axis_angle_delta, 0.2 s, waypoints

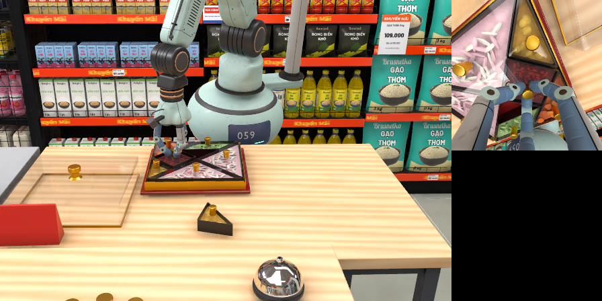R 267 -292 882, -3 1 -100, -97 -24 2, 8, tips 0 -11 146, 11 6 146, -11 6 146. Base. Camera 1453 -523 1414, -87 28 -40, 30 95 0

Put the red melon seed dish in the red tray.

position: 0.0 0.0 -0.5; rotation: -0.80 -0.60 0.11 0.1; gripper: 0.0; thumb: 0.0 1.2 -0.6; index: -1.8 -1.0 -1.1; middle: 1.8 -1.0 -1.2
